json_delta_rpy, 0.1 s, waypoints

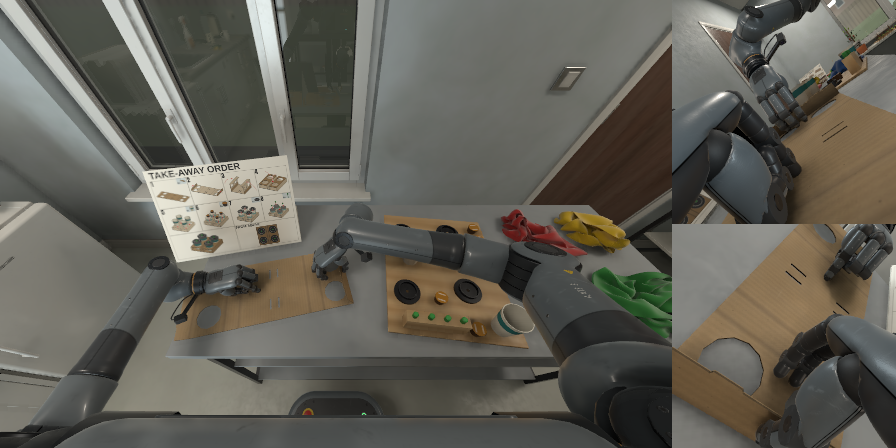R 478 8 27, 3 -18 -98, -20 96 -18, 46, tips 17 12 124, 26 74 125, 6 75 124, -15 72 121. L 431 242 13, 14 -63 -76, -18 74 -65, 0, tips 23 -44 81, 23 -46 124, 6 -44 75, -13 -40 67. Base. Head 0 49. Camera 125 -3 654, 66 0 -75, 0 -100 0

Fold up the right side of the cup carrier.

{"right": {"position": {"x": -0.6, "y": 10.0, "z": -5.1}, "rotation": {"roll": 5.6, "pitch": 1.3, "yaw": 0.1}, "grip": 0.46, "thumb": {"thumb_x": 0.2, "thumb_y": 4.0, "thumb_z": -0.4}, "index": {"index_x": 0.8, "index_y": 3.5, "index_z": 0.3}, "middle": {"middle_x": 0.0, "middle_y": 1.3, "middle_z": 0.7}, "ring": {"ring_x": -0.9, "ring_y": 4.7, "ring_z": -0.1}}, "left": {"position": {"x": -0.4, "y": 1.3, "z": -12.1}, "rotation": {"roll": 0.8, "pitch": 0.0, "yaw": 0.2}, "thumb": {"thumb_x": 1.0, "thumb_y": -0.4, "thumb_z": 0.8}, "index": {"index_x": -1.0, "index_y": 13.7, "index_z": -6.9}, "middle": {"middle_x": 0.0, "middle_y": -0.4, "middle_z": 0.8}, "ring": {"ring_x": 0.1, "ring_y": 0.3, "ring_z": 0.3}}, "base": {"forward": 0.4, "left": 0.0, "turn_left": 0.0}, "head": {"pan": -0.7, "tilt": 0.0}}
